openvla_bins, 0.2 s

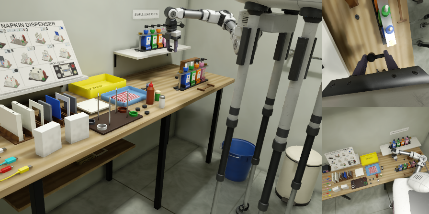R 70 -364 1796, 5 85 52, 77 30 -57, 47. Base. Camera 581, 8 -92 -38

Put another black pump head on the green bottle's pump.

163 123 139 129 126 126 85 128 128 128
